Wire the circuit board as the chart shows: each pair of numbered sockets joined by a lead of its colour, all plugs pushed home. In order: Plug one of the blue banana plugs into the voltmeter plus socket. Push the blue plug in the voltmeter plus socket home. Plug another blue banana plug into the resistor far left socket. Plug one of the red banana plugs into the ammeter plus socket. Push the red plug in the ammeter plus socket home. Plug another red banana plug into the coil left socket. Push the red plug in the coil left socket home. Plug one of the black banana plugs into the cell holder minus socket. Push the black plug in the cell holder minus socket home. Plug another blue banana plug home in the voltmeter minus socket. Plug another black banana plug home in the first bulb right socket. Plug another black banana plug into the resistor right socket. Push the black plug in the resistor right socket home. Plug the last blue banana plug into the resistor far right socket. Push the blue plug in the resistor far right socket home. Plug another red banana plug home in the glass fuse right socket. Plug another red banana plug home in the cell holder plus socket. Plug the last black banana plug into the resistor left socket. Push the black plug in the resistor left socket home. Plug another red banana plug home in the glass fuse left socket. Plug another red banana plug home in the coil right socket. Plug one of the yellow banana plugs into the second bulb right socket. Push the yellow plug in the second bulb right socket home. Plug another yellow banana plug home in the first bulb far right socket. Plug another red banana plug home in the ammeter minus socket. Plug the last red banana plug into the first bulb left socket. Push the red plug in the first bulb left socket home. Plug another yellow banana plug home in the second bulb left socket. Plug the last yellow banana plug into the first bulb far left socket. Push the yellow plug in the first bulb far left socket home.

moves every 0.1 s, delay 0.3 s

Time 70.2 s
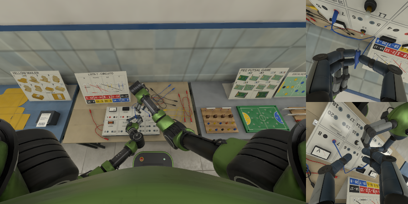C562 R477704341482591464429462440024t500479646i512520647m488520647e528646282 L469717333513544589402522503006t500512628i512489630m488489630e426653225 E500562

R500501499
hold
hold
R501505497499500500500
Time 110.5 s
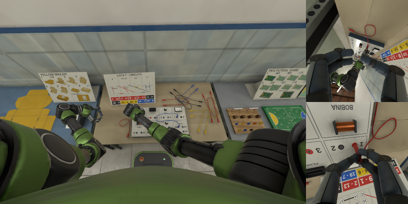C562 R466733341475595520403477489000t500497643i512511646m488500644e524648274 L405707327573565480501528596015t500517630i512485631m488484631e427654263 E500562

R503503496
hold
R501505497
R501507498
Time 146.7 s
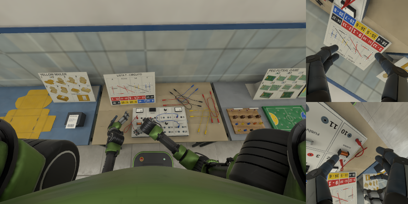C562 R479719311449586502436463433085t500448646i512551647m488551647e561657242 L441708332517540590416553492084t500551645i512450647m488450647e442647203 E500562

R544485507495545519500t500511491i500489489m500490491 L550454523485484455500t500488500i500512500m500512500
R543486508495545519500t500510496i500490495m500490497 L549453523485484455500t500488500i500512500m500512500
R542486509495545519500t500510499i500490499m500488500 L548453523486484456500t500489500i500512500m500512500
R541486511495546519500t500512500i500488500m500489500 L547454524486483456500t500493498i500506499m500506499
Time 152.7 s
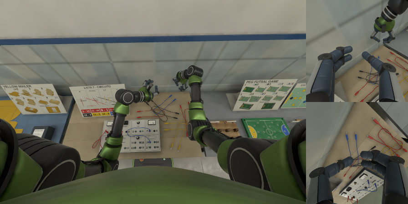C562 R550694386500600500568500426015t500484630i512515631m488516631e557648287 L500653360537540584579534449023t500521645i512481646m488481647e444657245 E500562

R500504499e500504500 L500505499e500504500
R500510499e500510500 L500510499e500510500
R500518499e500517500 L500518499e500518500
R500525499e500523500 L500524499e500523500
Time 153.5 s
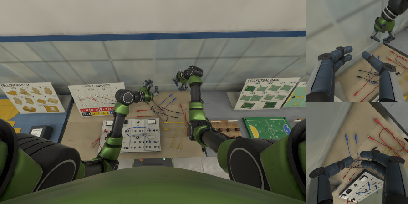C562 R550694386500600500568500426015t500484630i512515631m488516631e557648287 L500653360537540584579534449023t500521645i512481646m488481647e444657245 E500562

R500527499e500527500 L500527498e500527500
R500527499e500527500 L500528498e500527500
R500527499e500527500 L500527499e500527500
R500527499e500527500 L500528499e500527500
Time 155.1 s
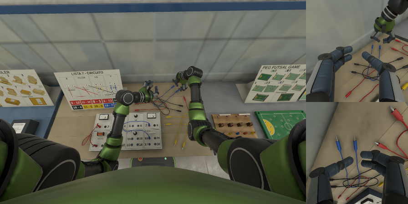C562 R550695386500600500568500426015t500484630i512515631m488516631e557647287 L500654360537540584579534449023t500521645i512481646m488481647e444656245 E500562

hold
hold
hold
hold
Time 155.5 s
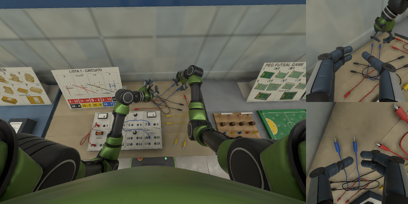C562 R550694386500600500568500426015t500484630i512515631m488516631e557648287 L500653360537540584579534449023t500521645i512481646m488481647e444657245 E500562

hold
R500501499
hold
R500502499
R501506500
R501512502
R502521504
R502528505
R502531504
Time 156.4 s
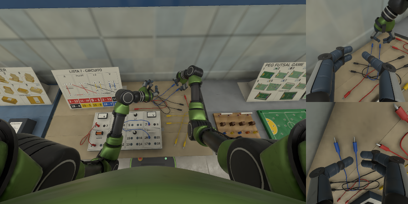C562 R550694386500600500568500426015t500484630i512515631m488516631e557648287 L500653360537540584579534449023t500521645i512481646m488481647e444657245 E500562

R502529503
R501525501
R501520500t500505500i500495500m500495500
R500515499
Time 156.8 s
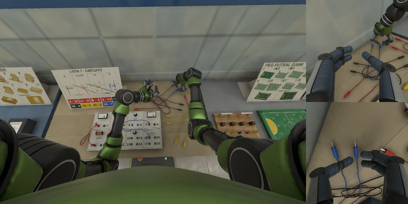C562 R551702388500600500568500426015t500484630i512515631m488516631e558647289 L500653360537540584579534449023t500521645i512481646m488481647e444657245 E500562

R500510499t500505500i500495500m500495500
Rt500499500i500499499m500499499
R501508497t500502499i500498498m500498498
R501503497t500504498i500496498m500496498
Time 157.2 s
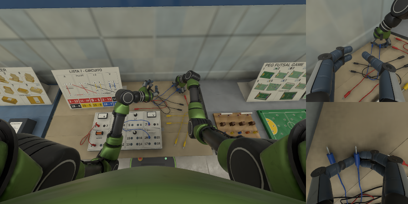C562 R551708389500600500568500426009t500487629i512513631m488513631e558647290 L500653360537540584579534449023t500521645i512481646m488481647e445657245 E500562

R501495497t500505498
R501482497
R500470498i500496498m500496498
R500465499
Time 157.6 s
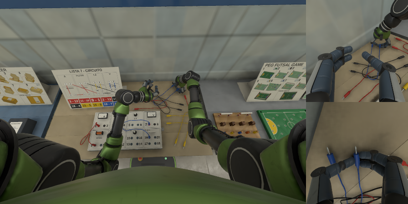C562 R551708389500600501568501426007t500488627i512512630m488512630e558647290 L500653360537540584579534449023t500521645i512481646m488481647e445657246 E500562

R499469499
R500480499
hold
R500497499
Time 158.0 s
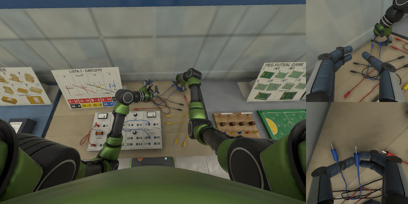C562 R551701388500600500568500426007t500488628i512512630m488512630e558647289 L500653360537540584579534449023t500521645i512481646m488481647e444657245 E500562

hold
hold
hold
hold
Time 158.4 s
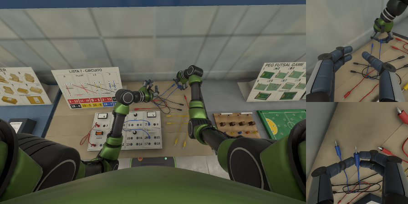C562 R551696388500600500568500426007t500488628i512512630m488512630e558647289 L500653360537540584579534449023t500521645i512481646m488481647e444657245 E500562

hold
R499500499
hold
hold
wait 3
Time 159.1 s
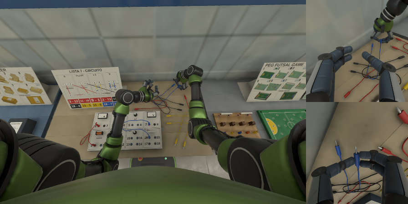C562 R551696388500600500568500426007t500488628i512512630m488512630e558647289 L500653360537540584579534449023t500521645i512481646m488481647e444657245 E500562

R501500493500502500500 L494501493501499501500
R503500485500505500500 L486501485503498503500
R506498472500511500500 L472502472505496505500
R509497461500515500500 L461502462507494507500
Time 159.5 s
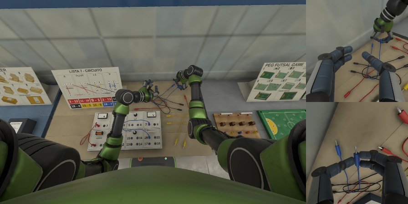C562 R551696388500600500568500426007t500488628i512512630m488512630e558647289 L500653360537540584579534449023t500521645i512481646m488481647e444657245 E500562

R511497451500519500500 L455503457508493508500
R512498446500521500500 L456502458508493508500
R514501444500522500500 L466502467506494506500
R515505445500523500500 L477502478504496504500
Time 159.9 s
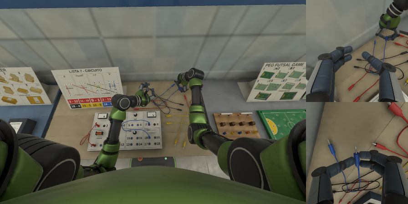C562 R553695381500600500560500420007t500488628i512512630m488512630e557650281 L492653353532538587579540453023t500521645i512481646m488481647e442657235 E500562

R517510446500523500500 L488502488
R517514447500523500500
R515519452500521500500
R513522459499518499500
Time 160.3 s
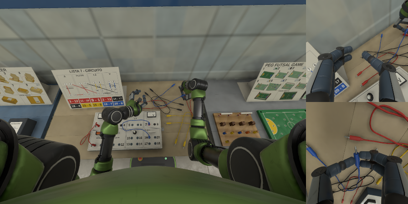C562 R557695364500600500539501408007t500488628i512512630m488512630e557656263 L480653342524534591579549462023t500521645i512481646m488481647e440653217 E500562

R508525471499513499500
R505526482500509499500t500503499
R502523491t500501500i500499500m500499500
R501518496500502500500t500499500i500501500m500501500
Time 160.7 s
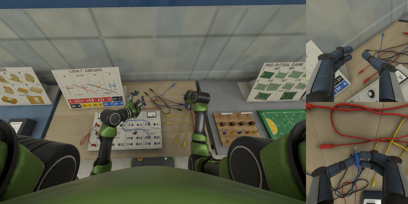C562 R562700348499600501516501401007t500488628i512512630m488512630e555657246 L479654341523533592578550463023t500521645i512481646m488481647e440652215 E500562

R500511498t500498500i500502500m500502500
Rt500497500i500503500m500504500
R500502500t500496500i500505500m500505500
R500499500t500493501i500506500m500505500
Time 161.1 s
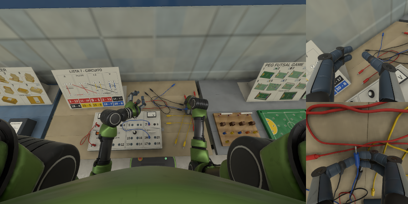C562 R564707344500600500508500400008t500487628i512513631m488512631e554657240 L479654341522533592578550463023t500521645i512481646m488481647e440652215 E500562

R500490500t500493501i500506500m500505500
R499480500t500493502i500505501
R497472501500497500500t500498501i500501500m500501500
R492468504501493500500t500504500i500496500m500496500
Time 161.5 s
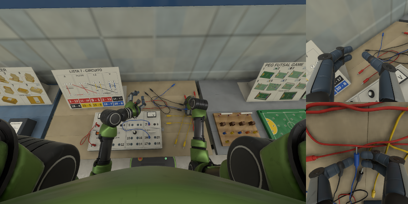C562 R564708344500600500508500400016t500484628i512516630m488517630e554657241 L479654341522533592578550463023t500521645i512481646m488481647e440652215 E500562

R483473510501484499500t500505500
R474482516502474499500t500501500i500499500m500500501
R465491522503465499500t500502499i500498499m500498499
R459498525503458499500t500500501i500500501m500500501
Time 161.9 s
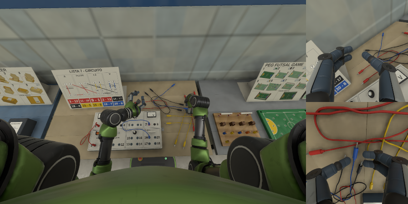C562 R563700344500600501511501401023t500479629i512519630m488519630e554657241 L479654341522533592578550463023t500521645i512481646m488481647e440652215 E500562

R455501528504455499500t500503499i500498499m500498499
R454503529504453499500t500505498i500497499m500497499
R453503529504453500500t500500501i500500501m500499500
R453503529504453500500t500499501i500500501
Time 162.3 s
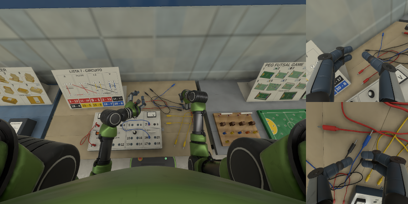C562 R555696349501600503538502407018t500482629i512517630m488517630e555657248 L479654341522533592578550463023t500521645i512481646m488481647e440652215 E500562

R453502529504453500500
R454502529504453499500
R454502529504453499500
R454503529504453499500
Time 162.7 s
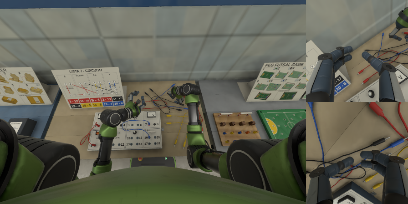C562 R538696360500600507583504444014t500484629i512516631m488515630e555656261 L479654341522533592578550463023t500521645i512481646m488481647e440652215 E500562

R454502529504453500500
R453502528504453500500
R454502528504454500500
R456502527504456499500
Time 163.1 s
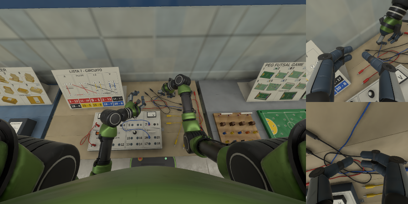C562 R523697369497599511600504494015t500483629i512516631m488515630e552652277 L479654341522533592578550463023t500521645i512481646m488481647e440652215 E500562

R462501523503462499500
R470501518502470499500
R480500511501480500500
R490500506501489500500
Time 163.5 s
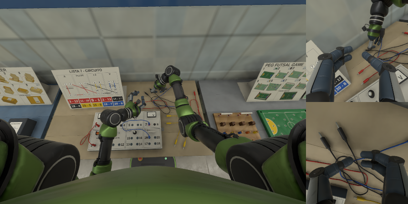C562 R508698379492599512589502545015t500483629i512516631m488515630e545643295 L479654341522533592578550463023t500521645i512481646m488481647e440652215 E500562

R496500502
hold
hold
hold
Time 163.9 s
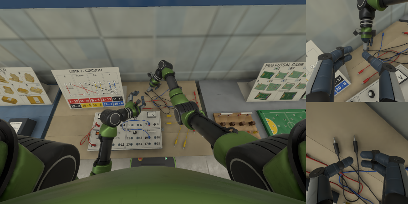C562 R500698383489599511574500568015t500483629i512516631m488515630e540635306 L479654341522533592578550463023t500521645i512481646m488481647e440652215 E500562

R498504501
R495508504500499500500
R492515508
R490520510
R492523508
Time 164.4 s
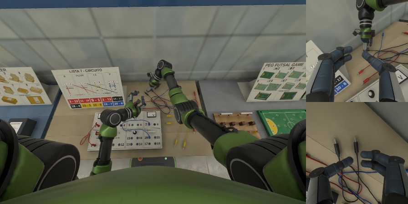C562 R499698384489599511573500569015t500483629i512516631m488515630e540634306 L479654341522533592578550463023t500521645i512481646m488481647e440652215 E500562

R494523505t500504500i500496500m500496500
R497520502t500505500i500495500m500495500
R499515500t500505500i500495500m500495500
R500510499t500500501i500495500m500499500
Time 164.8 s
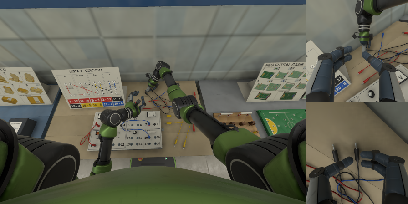C562 R496704387489599511572500569015t500483629i512516631m488515630e537628312 L479654341522533592578550463023t500521645i512481646m488481647e440652215 E500562

R501510499t500501500i500499499
R501509499t500503498i500498498m500498499
R501506499t500506497i500496497m500496498
R501498498m500496499
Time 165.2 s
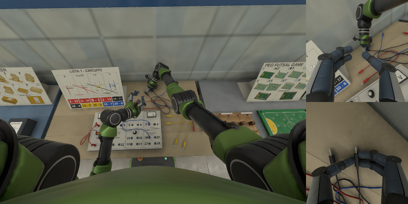C562 R495708388489599511572500569007t500487629i512511631m488512630e536625316 L479654341522533592578550463023t500521645i512481646m488481647e440652216 E500562

R501488498
R501475498
R500465499m500495498
R500468499
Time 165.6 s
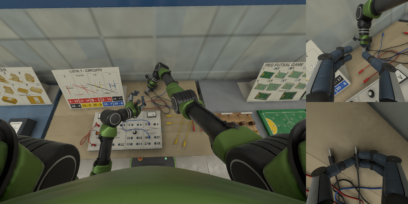C562 R495708388489599511572500569006t500488628i512511630m488511629e536625315 L479654341522533592578550463023t500521645i512481646m488481647e440652215 E500562

R500477499
R500487499
hold
hold
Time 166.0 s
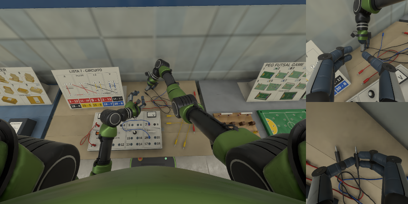C562 R495699387489599512572500569006t500489628i512511630m488511630e537629312 L479654341523533592578550463023t500521645i512481646m488481647e440652215 E500562

hold
hold
R504500499498504499500
R509500498496510497500
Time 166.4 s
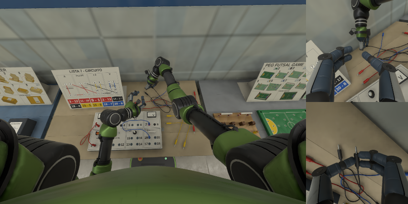C562 R495696387489599511572500569006t500489628i512511630m488511630e537630311 L479654341522533592578550463023t500521645i512481646m488481647e440652215 E500562

R518500496493521495500
R526501495491530494500
R532502494491538495500
R535503493492543496500
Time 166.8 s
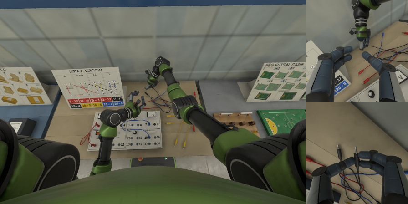C562 R496695387491599510575500567006t500489628i512511630m488511630e538630311 L479654341522533592578550463023t500521645i512481646m488481647e440652215 E500562

R537505492495546498500
R538506492498548499500
R538506490500549500500
R538506488500549500500
